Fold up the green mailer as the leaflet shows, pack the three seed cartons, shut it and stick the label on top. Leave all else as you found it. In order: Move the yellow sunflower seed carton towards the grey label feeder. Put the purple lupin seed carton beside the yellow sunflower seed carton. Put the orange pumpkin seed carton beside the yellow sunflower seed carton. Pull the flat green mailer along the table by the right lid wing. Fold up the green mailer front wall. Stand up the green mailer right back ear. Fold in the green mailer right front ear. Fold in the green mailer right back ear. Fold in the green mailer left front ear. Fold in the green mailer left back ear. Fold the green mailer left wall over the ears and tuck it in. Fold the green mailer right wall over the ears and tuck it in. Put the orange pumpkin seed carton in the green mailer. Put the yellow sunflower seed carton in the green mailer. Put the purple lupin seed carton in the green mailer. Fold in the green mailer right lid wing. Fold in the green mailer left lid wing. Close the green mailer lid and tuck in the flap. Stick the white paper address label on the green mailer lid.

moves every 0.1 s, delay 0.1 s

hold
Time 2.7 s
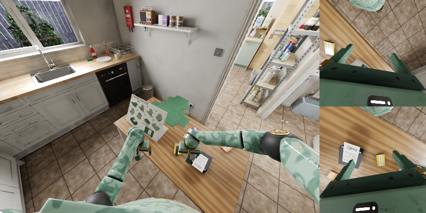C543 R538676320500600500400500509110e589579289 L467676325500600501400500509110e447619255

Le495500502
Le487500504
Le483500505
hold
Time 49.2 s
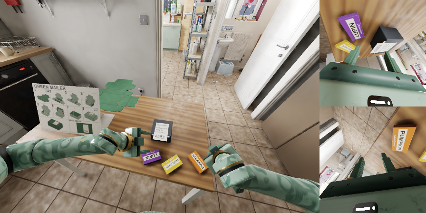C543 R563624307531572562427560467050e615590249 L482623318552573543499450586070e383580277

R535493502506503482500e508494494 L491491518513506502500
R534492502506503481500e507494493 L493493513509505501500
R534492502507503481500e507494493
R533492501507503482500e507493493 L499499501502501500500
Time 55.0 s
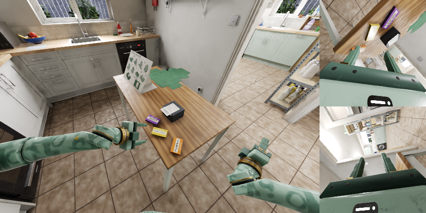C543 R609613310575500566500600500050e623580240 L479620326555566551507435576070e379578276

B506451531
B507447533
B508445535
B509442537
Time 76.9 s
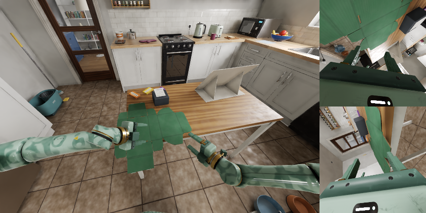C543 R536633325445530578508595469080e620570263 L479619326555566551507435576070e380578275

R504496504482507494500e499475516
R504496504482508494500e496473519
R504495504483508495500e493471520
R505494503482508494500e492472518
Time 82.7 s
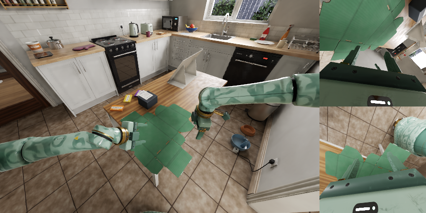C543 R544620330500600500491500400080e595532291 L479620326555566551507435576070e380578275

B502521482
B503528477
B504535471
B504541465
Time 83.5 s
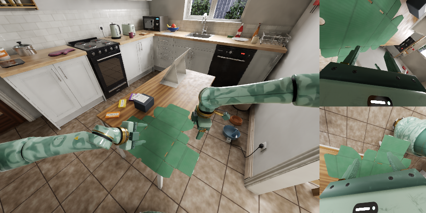C543 R544620330500600500491500400080e597532292 L479620326555566551507435576070e382578273

B508562446
B508565444
B508565445
B508565445
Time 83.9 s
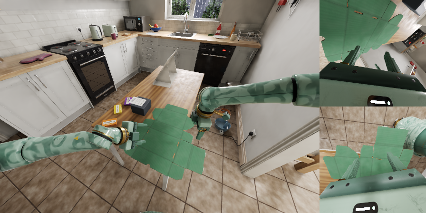C543 R544620330500600500491500400080e597532292 L479620326555566551507435576070e382578273

B508563445
B508561447
B507557451
B506554455
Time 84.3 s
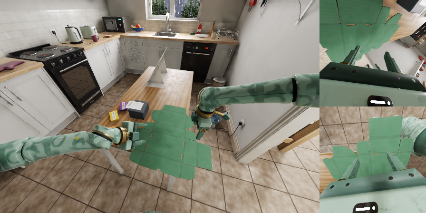C543 R544620330500600500491500400080e595532290 L479620326555566551507435576070e380578275

B506548459
B505542464
B504536469
B503529475
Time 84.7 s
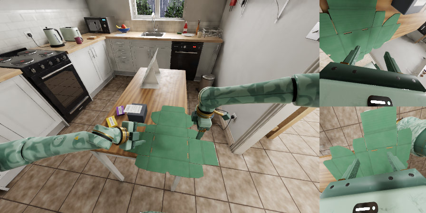C543 R544620329500600500491500400080e597532291 L479620326555566551507435576070e382578273

B502521482
B501514488
hold
hold
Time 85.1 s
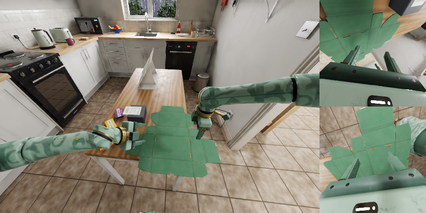C543 R544620329500600500491500400080e596532291 L479620326555566551507435576070e381578275

hold
hold
hold
hold
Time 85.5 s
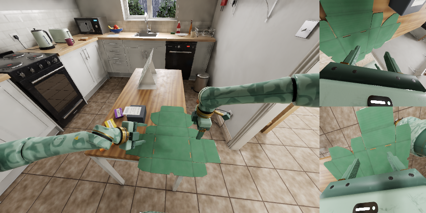C543 R544620330500600500491500400080e595532290 L479620326555566551507435576070e380578275

R498501499
R494504498500498500500e499509502
R487509497499496500500e498521504
R482513496499495500500e497532505
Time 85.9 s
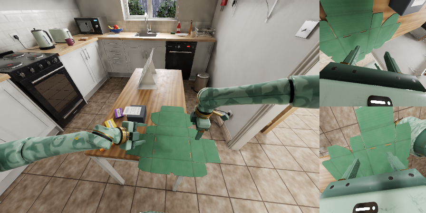C543 R542621329500600500493500400080e595533291 L479620326555566551507435576070e380578275

R478516495499495500500e495540504
R477518495500495501500e494547502
R478518496501497501500e494551498
R483519498e494553494
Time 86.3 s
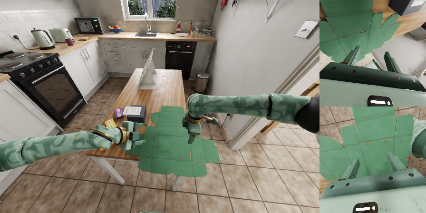C543 R533629327500600498500498400080e593549293 L479620326555566551507435576070e380578275

R489518499501502500500e494552490
R496518499501504500500e496547487
R501515499501505500500e497539486
R503513499501505499500e497530487
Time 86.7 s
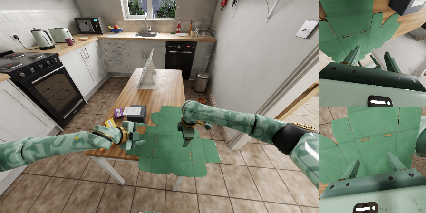C543 R529636327499600499496499400080e591570289 L479619326555566551507435576070e380578275

R503509499501504499500e497520491
R502504499e499509495
hold
hold
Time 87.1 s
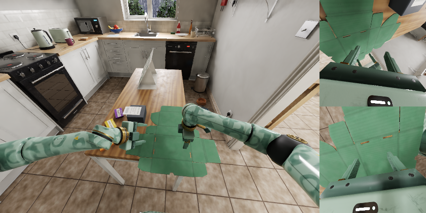C543 R530639327500600500491500400080e590579285 L479620326555566551507435576070e380578275

hold
L505503491
L510507482
L517513470
L522516462
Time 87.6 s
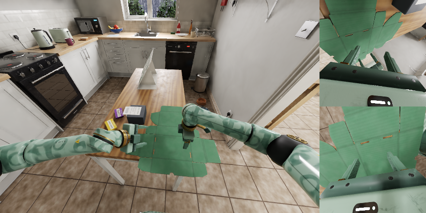C543 R530639327500600500492500400080e590579285 L481621322555566551507435576070e381580275

L524518458500499500500
L525518456
L524518457
L523518459
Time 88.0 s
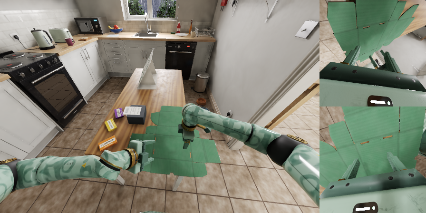C543 R530639327500600500492500400080e590579285 L492630303555566551507435576070e391597268

L519515466
L513510476
L507505487
hold
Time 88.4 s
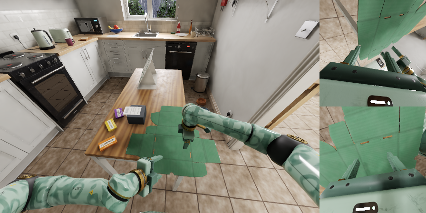C543 R530639327500600500492500400080e590579285 L499635292555566551506435576070e397604263

hold
R500500500 L500500500
R500502500
R499514500 L500501499
R498525500 L500503499
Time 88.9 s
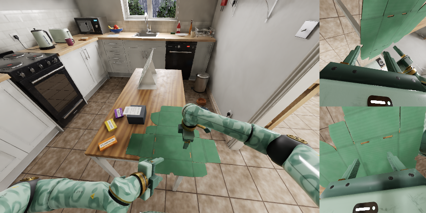C543 R530640327500600500492500400080e590579285 L500635290555566551507436576070e397605262

R499528500 L499505499
R500523500500500500500 L499505499e499499502
R500517500 L500504498
R499511500 L500504499
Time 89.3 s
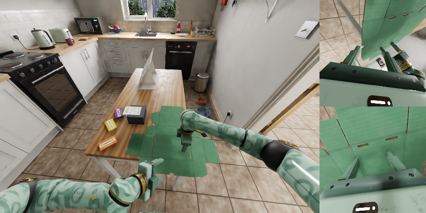C543 R530651327500600500492500400080e586585283 L499637290555566551507435576070e397605262

R500507499
hold
hold
hold
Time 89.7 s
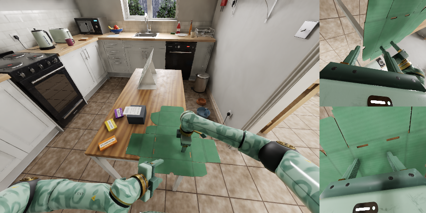C543 R530651328500600500492500400079e586585283 L499638290555566551507435576070e397605262

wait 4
R493507499 L500506501
R486506499 L500512501
R480506498 L499515501
R480506498 L499513501
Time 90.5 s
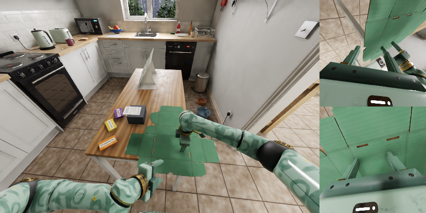C543 R528651328500600500492500400080e584585284 L499641290555566551507435576070e397605262

R486506498 L499508500
L500503500
hold
hold
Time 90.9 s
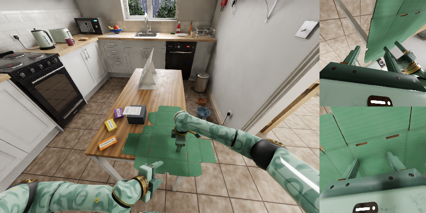C543 R523651328500600500492500400080e581586285 L499644290555566551507435576070e397605261

R498507498 L504505506
L508510511
L510514515
L510515516
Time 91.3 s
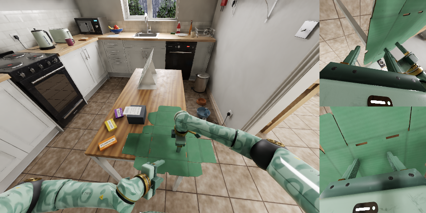C543 R523651328500600500492500400080e581586285 L502648294555566551507435576070e400606263

L510514515
L509511512
L506501508
L501490503
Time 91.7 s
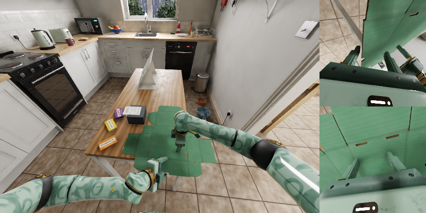C543 R523651328500600500492500400080e581586285 L506653299555566551507435576070e403607265

L499483501
L499480501499501500500e497494509
L499479504e498492511
L499479507498500500500
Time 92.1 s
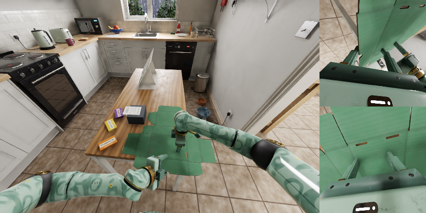C543 R523651328500600500491500400080e581586285 L505645299555567550507436577071e403606267

R498508498 L499481510495499500500
L501485512492500501500
L503493514488500501500
L505500514485500501479
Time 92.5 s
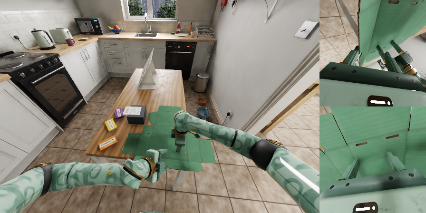C543 R523651328500600500491500400080e581586285 L505639302554572544508443582071e403603273

L506507511483499502500
L507511508483499502500
L507512506482500501500
L505511506482500501500
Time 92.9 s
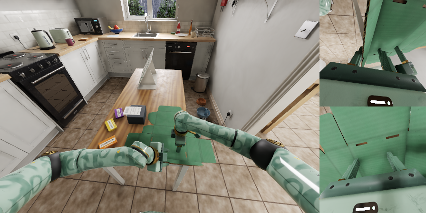C543 R523651328500600500491500400080e581586285 L508642305552581525509465593051e407599281

L505510505482500502500
L504510503482500502500
L504508502484499502500
L503506501487499501500
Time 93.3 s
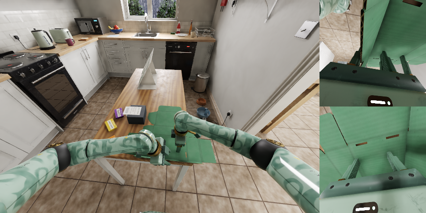C543 R523651328500600500491500400080e581586285 L510647306550586502509493599051e412595288

L502504501492500501500
hold
L500501502499500500500
L500501502499500500460
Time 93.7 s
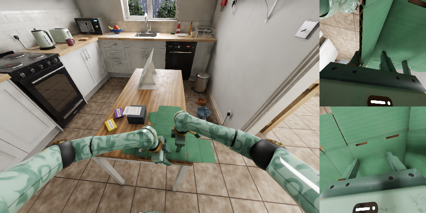C543 R523651328500600500491500400080e581586285 L510647306550587496510500600050e414595289

L500501502500500500460
L500501502500499500460
L499502502500499500482
hold
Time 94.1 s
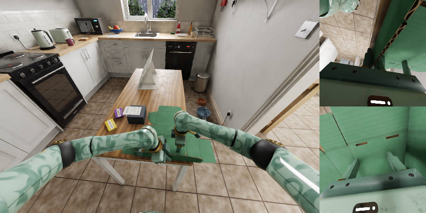C543 R523651328500600500491500400080e581586285 L511647306550587496509500600003e414595289

hold
L499502501499500500500
hold
R499505498500500500460
R499495498500500500460
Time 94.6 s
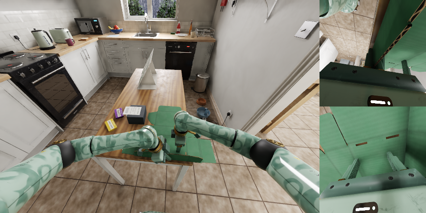C543 R523651328500600500491500400080e581586285 L511647306550587495509500600003e414595289

R501482499500500501460 L499501501
R511469505501500506500 L499500500500499499500
R523465510501500511460 L499497499499499497500
R532469514501500515460 L500492499499499495500
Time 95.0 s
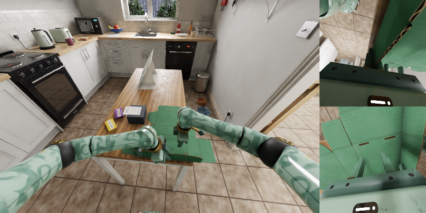C543 R526643328495600501491501400038e585583285 L510647306550586496509499600003e414595288

R537473517501500517461 L499488499499500493500
R540480518501500517500 L499489500499500493500
R542486520501500517500 L499492500499500495500
R543497521501500516500
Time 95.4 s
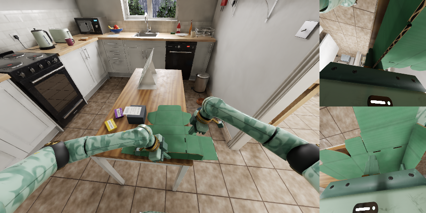C543 R543632337468595502491500400000e603579276 L510643306557582495509499600003e409594287

R543505521502500515500
R537509518502500512500 L500500499499500499500
R527507514501500509500
R515503508501500505500
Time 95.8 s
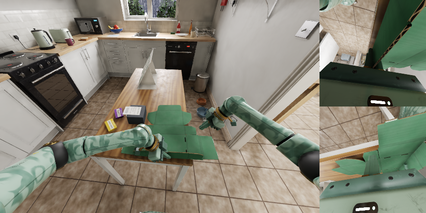C543 R557634344453588504491500400000e605580273 L510642306558582495509500600003e409594287

R505501502
hold
hold
hold
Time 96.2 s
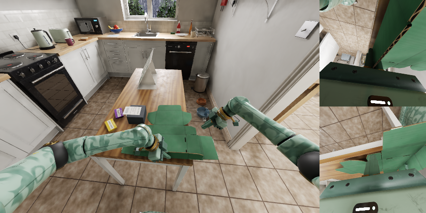C543 R560635345450587504491500400000e605581273 L510642306558582495509500600003e409594287

hold
hold
L500501498
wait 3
R499509500500500501500 L503499499499499499500
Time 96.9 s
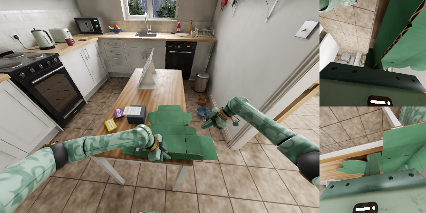C543 R560635345450587504491500400000e605581273 L510643306558582495509499600003e409594287

R499519500 L504499499
R498529500500500502500
R496531500500500502500
R490525500
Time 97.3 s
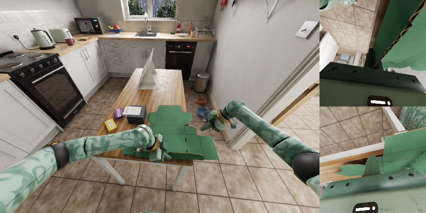C543 R560642346449586504492500400000e603584273 L510642306558582495508500600003e410594287

R485514501501500501500
R484506501
R486502501 L501501499
R491500501 L502505499500500502500
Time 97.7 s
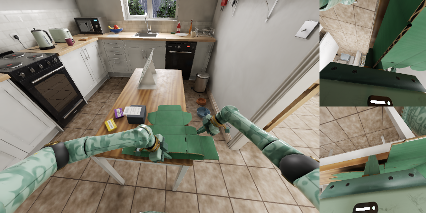C543 R554649346447585504492500400000e598588274 L511642306558582495508500600003e410594287

L502510499500500504500
R495496500 L503512499500501506500
R491493500 L502511499500501506500
R489490501 L501507499
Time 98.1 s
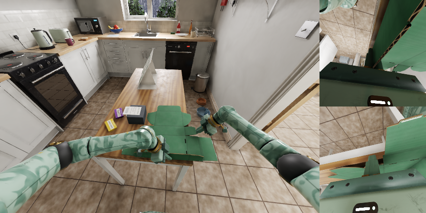C543 R552649346447585505492500400000e597588274 L511646306553585496508500600003e413595288

R487490500
R484487501
R482485502
R478485502
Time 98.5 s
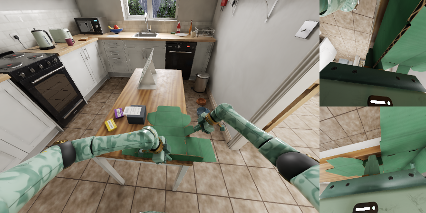C543 R546645347447585505492500400000e597587275 L511647306550587497508499600003e414595288

R475488502
R473495502
R472501503
R474509503
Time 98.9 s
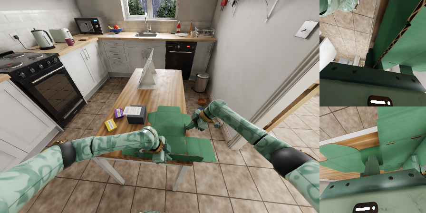C543 R536640347447585505492500400000e593586278 L511647306550587497508499600003e414595288

R476514502
R482518501
R487518501
R494512500
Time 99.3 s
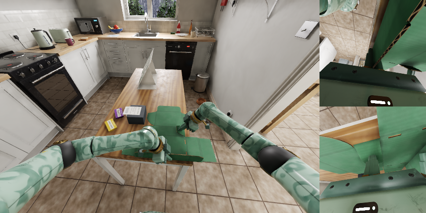C543 R526646348447585504492500400000e586589281 L511647306550587497508500600003e414595288

R498504500
hold
hold
R506492499
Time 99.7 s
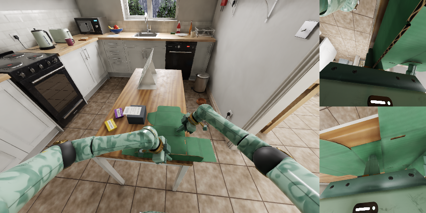C543 R525648349447585505492500400000e584590281 L511647306550587497508499600003e414595288

R513481498
R521469496500501499500
R525464494
R526466487
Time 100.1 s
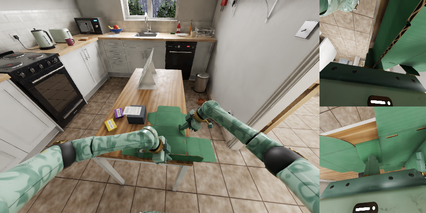C543 R531639347448585505491500400000e590588280 L511647306550587497508500600003e414595288

R524473477499499500500
R520485465
R519494456
R518499452499500499500
